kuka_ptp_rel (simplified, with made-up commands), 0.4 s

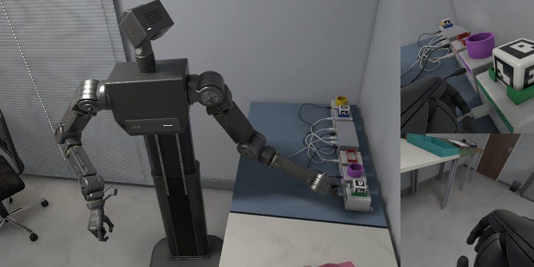R joints -31 42 -19 124 1 -41 64, 314 -199 105, 6 34 -94, 98 -17 0, 10, tips 14 23 91, 14 56 92, 5 37 62, -8 34 55, -18 33 50. L joints -9 23 56 57 -26 -69 132, 71 699 34, 7 43 -90, 99 -16 0, 0, tips 13 -32 88, 16 -44 91, 5 -38 53, -9 -36 47, -18 -35 42. Torso joints 929. Base. Camera 1147 277 1152, -81 -9 -58, -5 99 -9

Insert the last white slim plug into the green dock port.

R: PTP_REL {A1 0.06, A2 -0.14, A3 -0.09, A4 0.07, A5 -0.14, A6 -0.19, A7 -0.04}
L: PTP_REL {A1 0.50, A2 0.68, A3 -0.12, A4 -1.44, A5 -0.09, A6 0.57, A7 0.17}
L: GRIP(0.3)
SET_base({forward -0.1, left -0.3, turn_left 0.01})
